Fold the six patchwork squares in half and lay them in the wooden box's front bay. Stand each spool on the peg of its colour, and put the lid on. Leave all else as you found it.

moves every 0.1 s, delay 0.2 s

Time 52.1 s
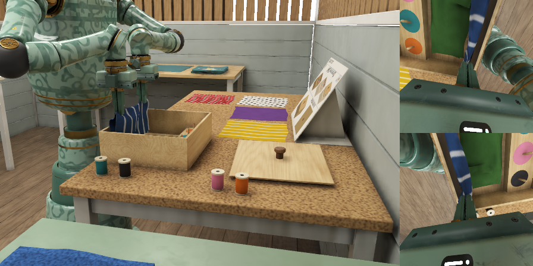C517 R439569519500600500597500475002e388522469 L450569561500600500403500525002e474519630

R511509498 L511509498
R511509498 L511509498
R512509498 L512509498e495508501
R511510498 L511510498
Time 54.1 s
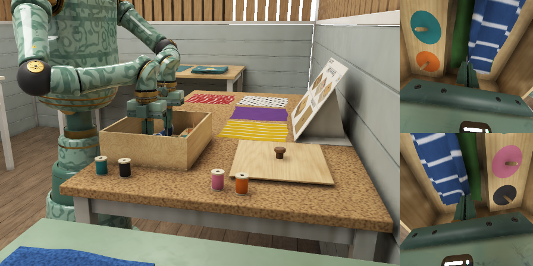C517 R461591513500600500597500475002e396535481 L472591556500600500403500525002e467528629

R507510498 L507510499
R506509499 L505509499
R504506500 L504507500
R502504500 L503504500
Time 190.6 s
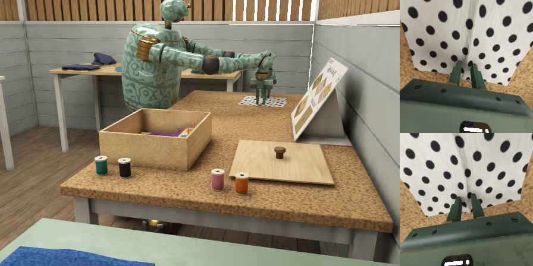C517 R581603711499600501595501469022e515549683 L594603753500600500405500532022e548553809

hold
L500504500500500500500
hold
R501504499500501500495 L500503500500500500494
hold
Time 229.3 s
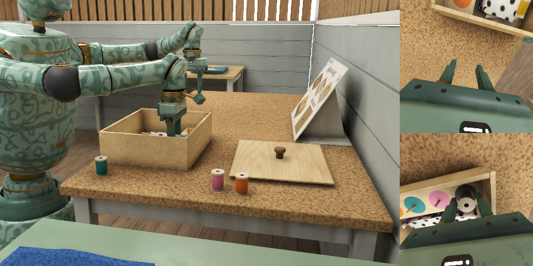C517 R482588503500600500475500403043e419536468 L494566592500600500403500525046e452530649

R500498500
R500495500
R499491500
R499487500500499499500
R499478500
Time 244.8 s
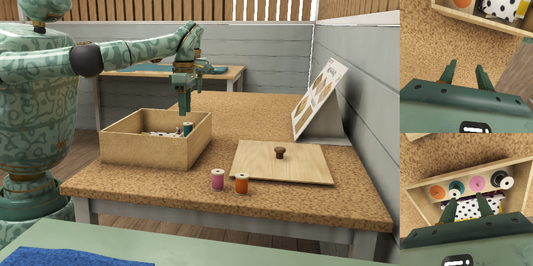C517 R488571527500600501475501403045e426525493 L494566592500600500403500525046e453531649

R491500465
R491500465
R491500465500500500504
R491500465
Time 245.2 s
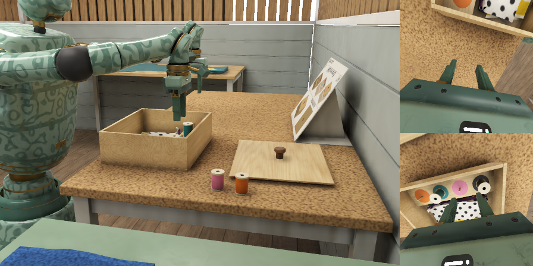C517 R485571513500600501475501403045e423526479 L494566592500600500403500525046e453531649

R492500465
R492500465
R492500466
R491499465499500501500
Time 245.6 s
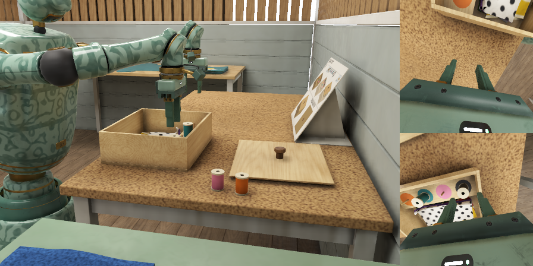C517 R481572498501600501475501403049e418527467 L494566592500600500403500525046e453531649

R491499464499500501503
R492499464
R492500466
R492500470
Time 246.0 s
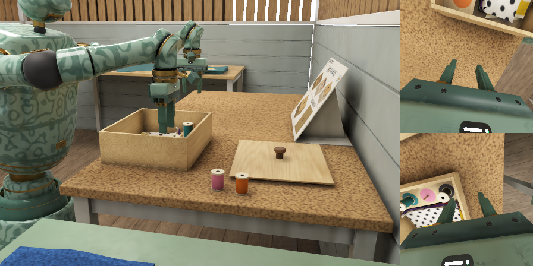C517 R477572484500600500475500403052e412527458 L494566592500600500403500525046e453531649

R493500474
R495500481
R497500488
R498499494
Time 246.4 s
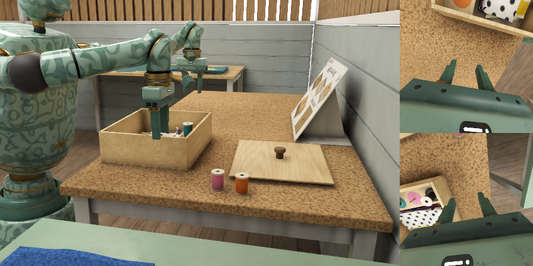C517 R474572472500600500475500403052e407528451 L494566592500600500403500525046e453531649

R499499498
hold
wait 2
B502500500
B504500500
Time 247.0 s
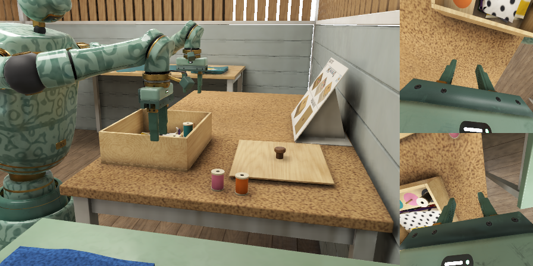C517 R474572469500600500475500403052e405528450 L494566592500600500403500525046e453531649

B507500500
B509500500
B511500500
B512500500
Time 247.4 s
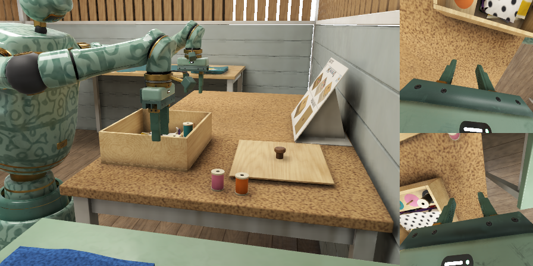C517 R475572469500600500475500403052e407528449 L495566592500600500403500525046e454531649

B514500500
B516500500
B517500500
B518500500
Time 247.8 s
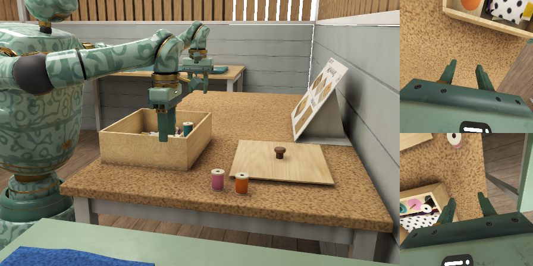C517 R480572468500600500475500403052e412528448 L500566591500600500403500525046e459531647

B519500499
B520500499
B521500500
B521500500
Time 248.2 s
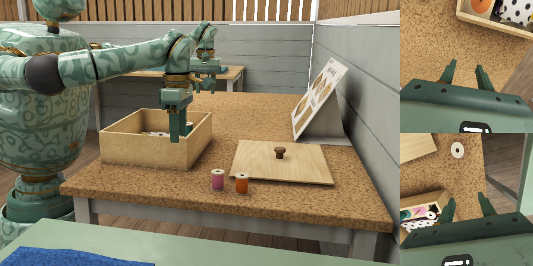C517 R487572466500600500475500403052e419528446 L507566589500600500403500525046e466531645

B520500500
B520500500
B520500500
B519500500
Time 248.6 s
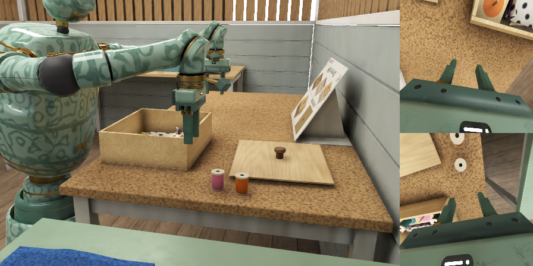C517 R496572463500600500475500403052e427528444 L516566586500600500403500525046e474531643

B517500500
B516500500
B515500500
B513500500
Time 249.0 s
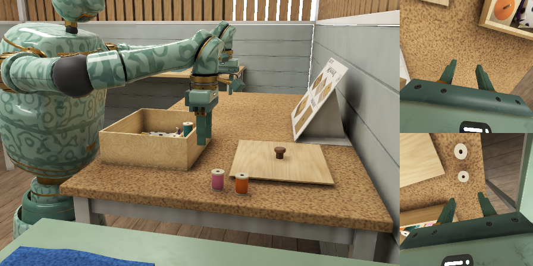C517 R503572462500600500475500403052e435528442 L523566584500600500403500525046e482531641

B511500499
B509500499
B506500500
B504500500
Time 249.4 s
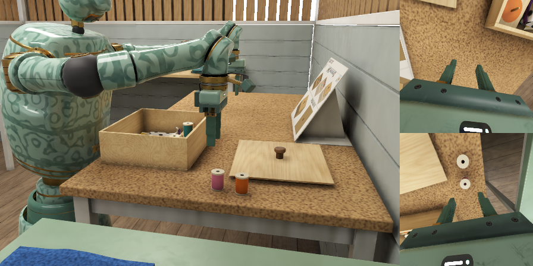C517 R509572460500600500475500403052e440528440 L528566583500600500403500525046e488531640

hold
hold
hold
R499503500
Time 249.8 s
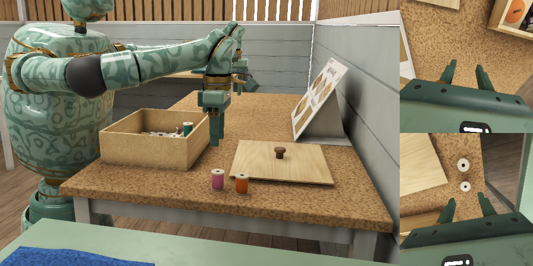C517 R510572459500600500475500403052e442528440 L530566582500600500403500525046e489531639

R500508500
R500513500
R501516501
R501518501
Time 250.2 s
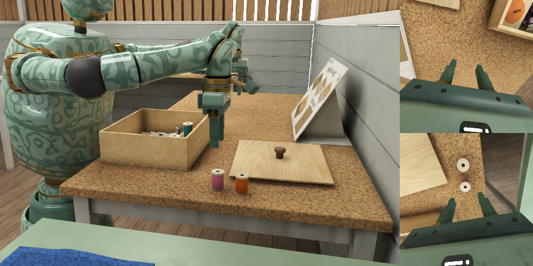C517 R510574459500600500475500403052e442529440 L530566582500600500403500525046e489531639

R500519501
R500516501
R500514501
R500510501
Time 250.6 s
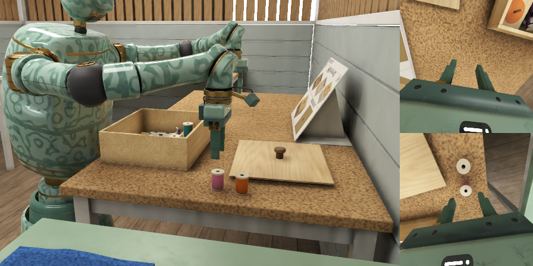C517 R511581460500600500475500403052e442533440 L530566582500600500403500525046e489531639

R500507500
R500502500500500499500
hold
hold
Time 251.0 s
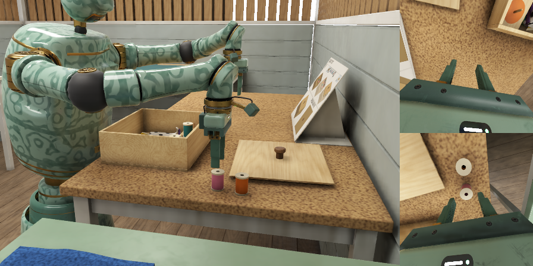C517 R511586460500600500475500403052e442536440 L530566582500600500403500525046e489531639

hold
R499503500
R499506500
R499511500
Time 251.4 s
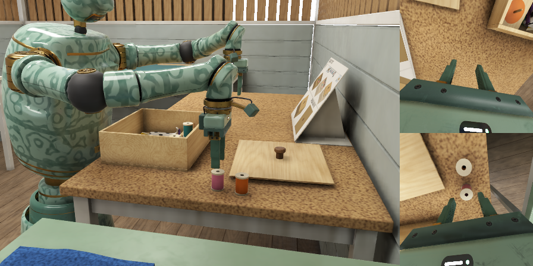C517 R511586460500600500475500403052e442536440 L530566582500600500403500525046e489531639

R500514500
R500515500
R499515500
R499514500
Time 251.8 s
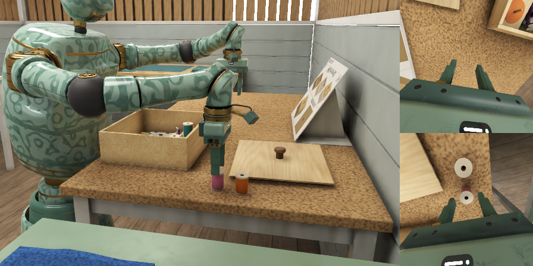C517 R511591460500600500475500403052e442539440 L530566582500600500403500525046e489531639

R499511500500500500500
R499508501
R499505500
R500502500
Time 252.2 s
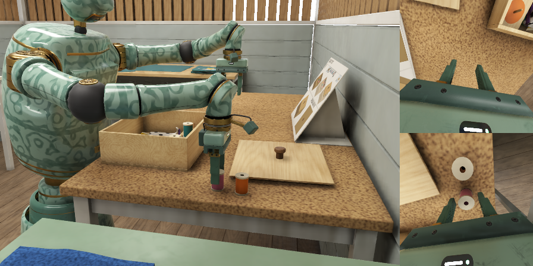C517 R511597460500600500475500403052e441542440 L530566582500600500403500525046e489531639

hold
hold
hold
R499499500500500500496
hold
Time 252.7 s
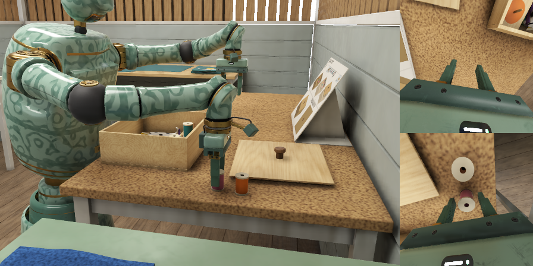C517 R511598460500600500475500403052e441543440 L530566582500600500403500525046e489531639

R499499500500500500496
R499500500500500500496
R499500500500500500496
R500499500500500500496
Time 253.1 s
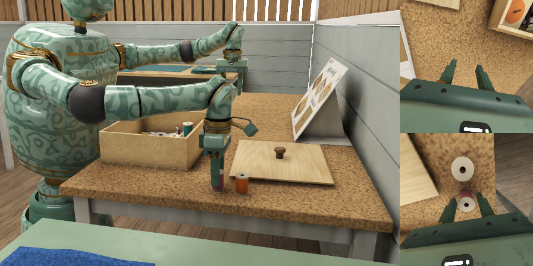C517 R511598460500600500475500403044e441543440 L530566582500600500403500525046e489531639

R500499500500500500495
hold
R499500500500500500497
hold
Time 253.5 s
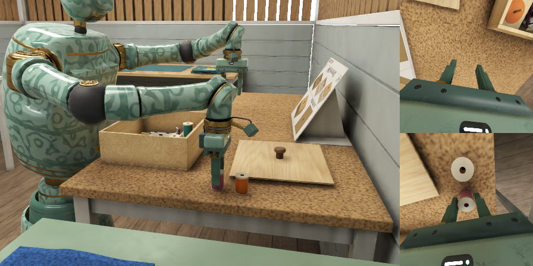C517 R511598460500600500475500403038e441543440 L530566582500600500403500525046e489531639

R499499500500500500495
hold
hold
R500499500500500500496
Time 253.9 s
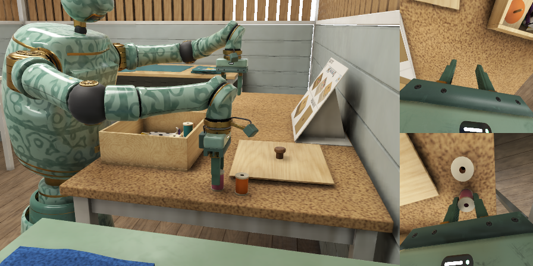C517 R511598460500600500475500403031e441543440 L530566582500600500403500525046e489531639

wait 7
R499493500
R499486500
R499476500
R499470501
R499466501
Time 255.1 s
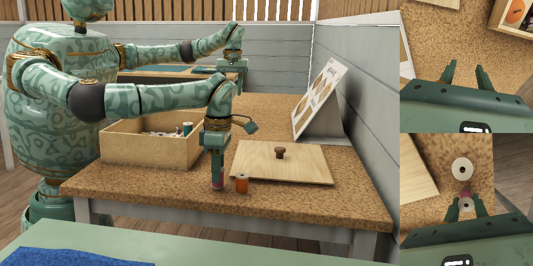C517 R511595459500600500475500403031e441541440 L530566582500600500403500525046e489531639

R499466500
R499466500
R499467501
R496469508
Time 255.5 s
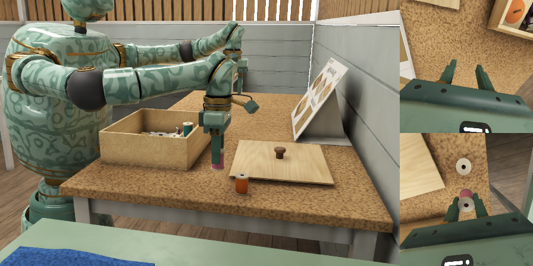C517 R511582460500600500475500403031e442534440 L530566582500600500403500525046e489531639

R493474515
R489484523
R487493528500500500500
R486499531
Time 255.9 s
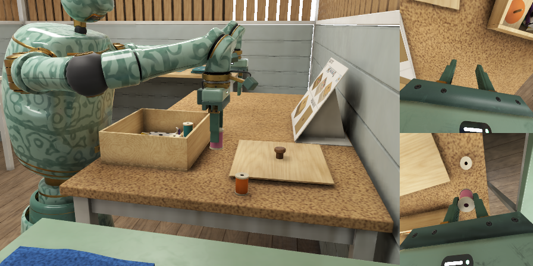C517 R509570463500600500475500403031e442527440 L530566582500600500403500525046e489531639

R486500531
R486500531
R486499532
R486499531
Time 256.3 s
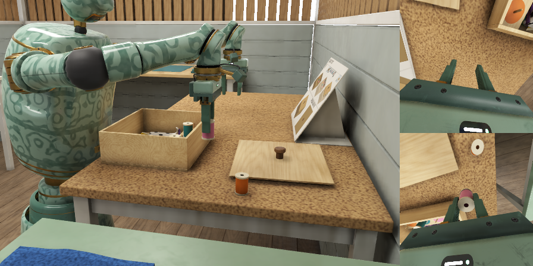C517 R504568475500600500475500403031e442524441 L530566582500600500403500525046e489531639

R486499531
R486500530
R486500530
R486499530
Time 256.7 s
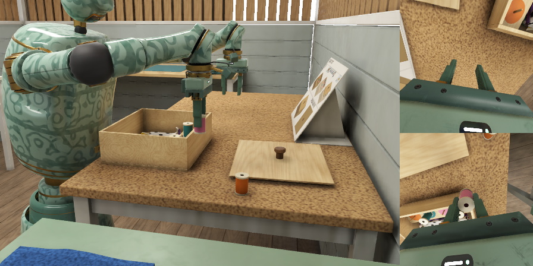C517 R499568488500600500475500403031e444522443 L530566582500600500403500525046e489531639

R486499531e508498511
R486499531
R486500531
R485500532
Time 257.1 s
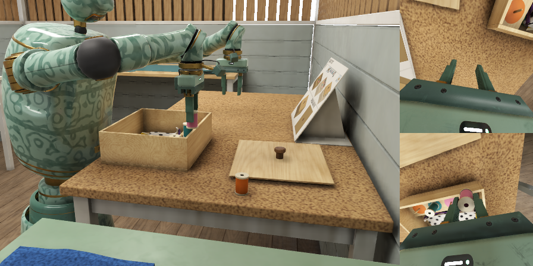C517 R494568501500600500475500403031e447520447 L530566582500600500403500525046e489531639

R485500531
R487504528
R489510524
R493516515
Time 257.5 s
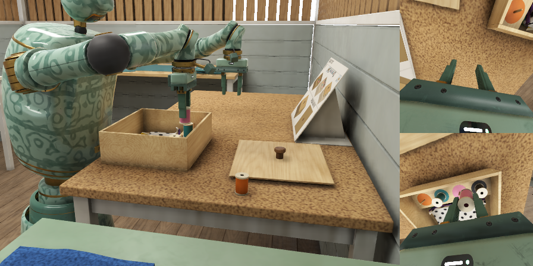C517 R488568514500600499475499403031e450518453 L530566582500600500403500525046e489531639

R497519505
R499517500
R500512500
R500505500
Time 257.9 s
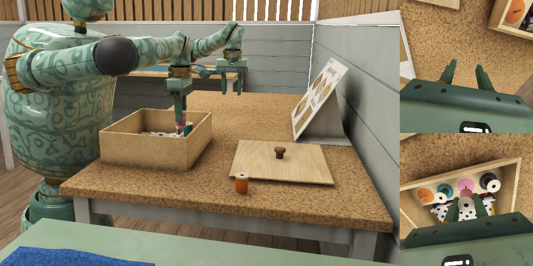C517 R486574521500600499475499403031e453520457 L530566582500600500403500525046e489531639

R499501500500500499500
hold
hold
hold
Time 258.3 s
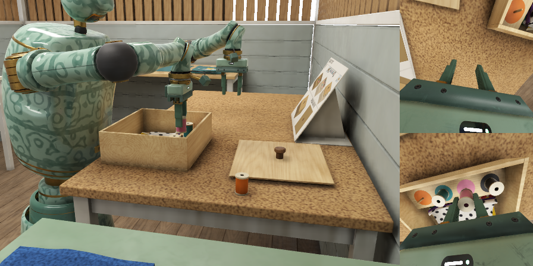C517 R486578520500600500475500403031e453523456 L530566582500600500403500525046e489531639

R500500500
R501501500
R502502500
R501503500
R500503500e501508500
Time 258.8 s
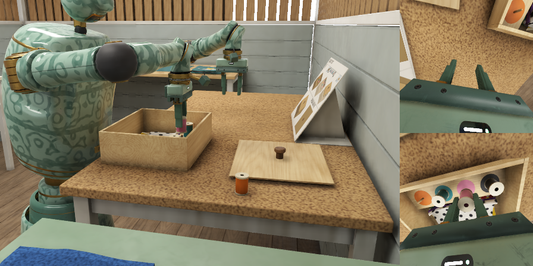C517 R486578520500600500475500403031e453523456 L530566582500600500403500525046e489531639

R499504500e501508500
R499505500e500506499
R499506500e500504499
R499505500
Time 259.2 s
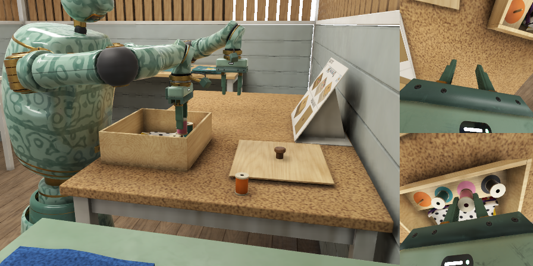C517 R486580520500600500475500403031e454525456 L530566582500600500403500525046e489531639

R499506500
R500505500
R500505500
R500505500501500500500
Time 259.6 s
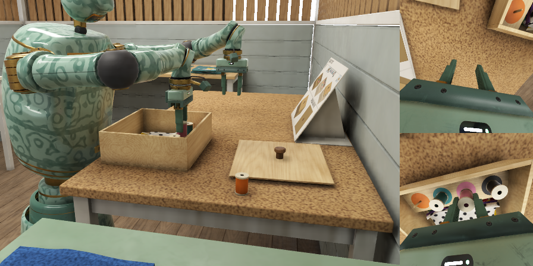C517 R486582520500600500475500403031e454527456 L530566582500600500403500525046e489531639

R499505500
R499505500
R499506501
R499506501
